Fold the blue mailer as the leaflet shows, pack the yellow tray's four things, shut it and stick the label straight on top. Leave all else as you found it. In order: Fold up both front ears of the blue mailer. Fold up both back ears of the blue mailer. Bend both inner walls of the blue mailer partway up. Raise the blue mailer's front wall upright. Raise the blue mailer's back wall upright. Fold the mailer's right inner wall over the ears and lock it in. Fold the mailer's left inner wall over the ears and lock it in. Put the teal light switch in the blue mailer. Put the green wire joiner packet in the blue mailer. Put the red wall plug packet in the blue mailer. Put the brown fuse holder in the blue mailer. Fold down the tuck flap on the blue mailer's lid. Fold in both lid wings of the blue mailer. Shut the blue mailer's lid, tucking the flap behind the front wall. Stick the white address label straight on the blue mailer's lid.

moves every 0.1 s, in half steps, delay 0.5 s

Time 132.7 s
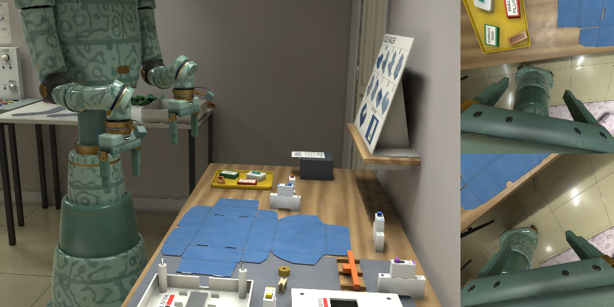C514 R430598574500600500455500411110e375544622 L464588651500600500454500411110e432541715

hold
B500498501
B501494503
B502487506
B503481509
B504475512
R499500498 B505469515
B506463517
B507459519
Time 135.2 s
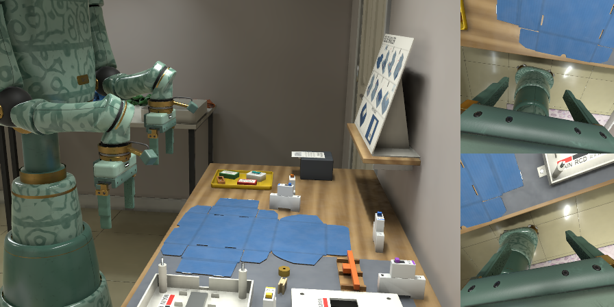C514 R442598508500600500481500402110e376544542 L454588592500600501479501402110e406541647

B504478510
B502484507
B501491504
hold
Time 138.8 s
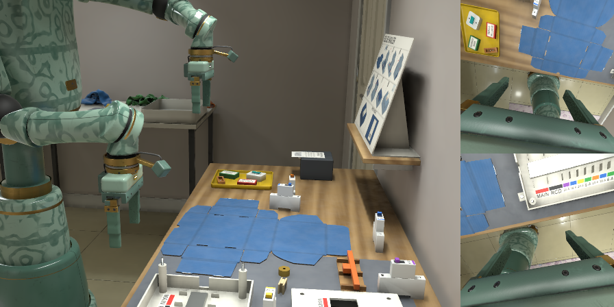C514 R450598488500600500489500401110e382544513 L481555602500600500483500402110e450484665

R506498506495488503500
R507498508493486504500
R508496511493482504500
R511496512491478505500e508496489
R511496512488474507500e508496486
R512496514486470508500e510498490
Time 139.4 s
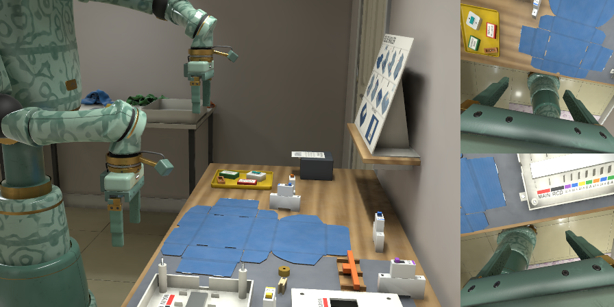C514 R451597489499600498494498400110e382544513 L481555602500600500482500402110e450484665

R510494515484468509500e510498490
R509494513482466510500e512496489
R511494512481464511500e514496488
R510494510477460512500e516496487
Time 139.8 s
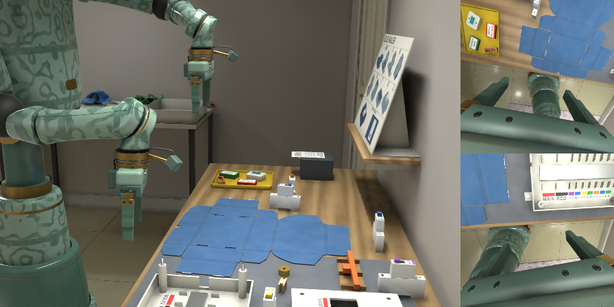C514 R453597491497600491509491401110e384543512 L481555602500600500482500402110e450484665

R509494509474456514500e515496485
R508494507472456515500e515494485
R506492503468456517500e515494482
R504492500467454518500e514494483
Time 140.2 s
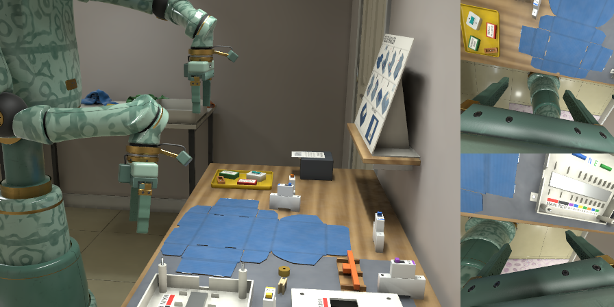C514 R455596494493597477535480408110e386543510 L481555602500600500482500402110e450484665

R504490495462452518500e513494482
R503490494459452520500e515492481
R505488488455450522500e514492479
R504486482451452522500e513492477
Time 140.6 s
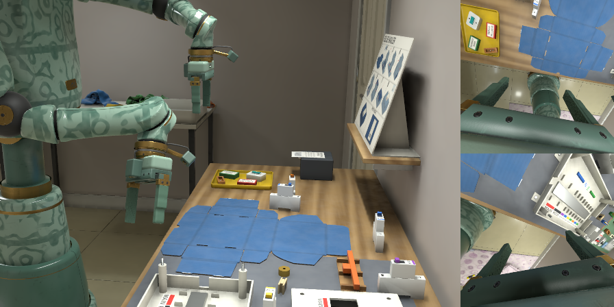C514 R458595496494589454565469431110e389542507 L481555602500600500482500402110e450484665

R503484480448452522500e513492477
R504482477444452523500e511490474
R507478476440450524500e511490474
R523474480433440527500e507490471
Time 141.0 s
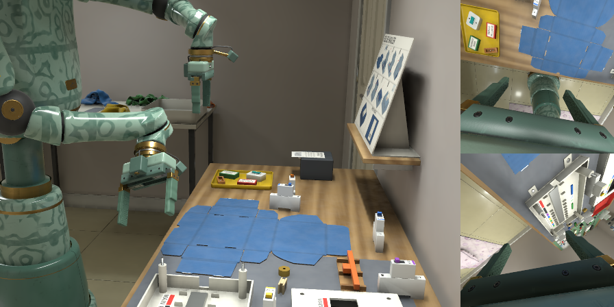C514 R459593495504570429589465470110e392540503 L481555602500600500482500402110e450484665

R550474504437428530500
R571484539458430527500e494498485
R574496565483440523500e490502499
R572502577501448518500e487506505
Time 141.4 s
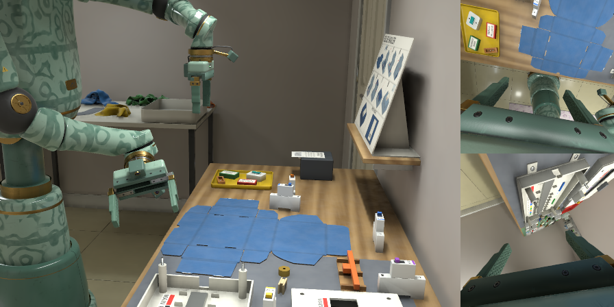C514 R460589490525539411596479518110e395538497 L481555602500600500482500402110e450484665

R569502581511452512500e485508506
R566500583516454509500e485508506
R560494586518454508500e485508506
R555488588521452505500e483508507
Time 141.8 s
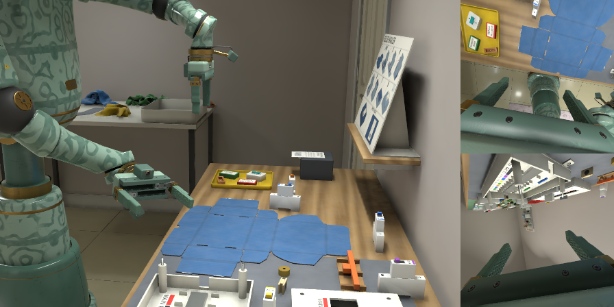C514 R472585494563513423575514564110e396537493 L481555601500600500482500402110e450484665

R549480590523450501500e482506505
R542470589523450496500e483506507
R534462587524452494500e483508507
R527454583523452492500e483508507
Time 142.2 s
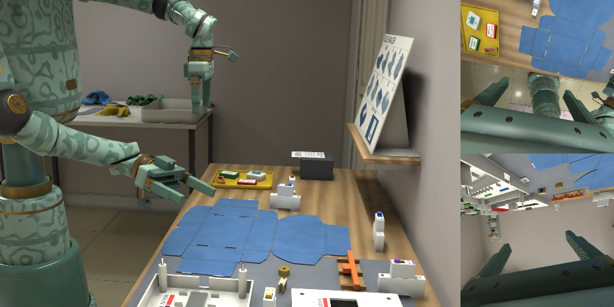C514 R486585512584524451546516587110e393538494 L481555601500600500482500402110e450484665

R517444577523452488500e483506507
R509432570521454484500e484504504
R503422564519454481500e489504504
R500408562516450475500e496502500
